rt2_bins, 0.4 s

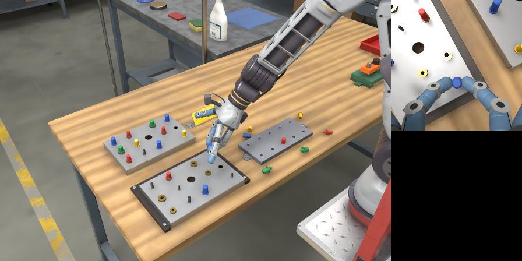R 700 276 87, 24 51 -82, 89 -45 -1, 126, tips 18 -104 128, 18 105 127, -18 13 147, -18 -14 148. Camera 73 761 757, 64 -46 -62, -59 -80 -2

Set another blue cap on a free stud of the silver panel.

0 128 128 122 128 130 128 0 128 128 128 128 128 128 128 128 128 128 128 128
